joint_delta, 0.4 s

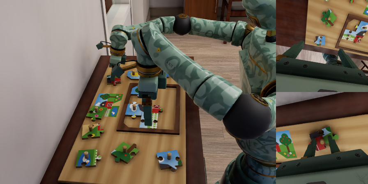R joints 107 18 -100 47 -112 90 -3, 705 -193 959, 22 3 -97, 10 -100 -1, 38. L joints 142 50 -106 96 164 -130 92, 475 286 1151, 0 0 -100, 0 -100 0, 110. Torso joints 264. Base. Camera 399 927 1655, 14 -81 -57, -99 -14 -5

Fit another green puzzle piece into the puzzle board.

R500498500495501501497462
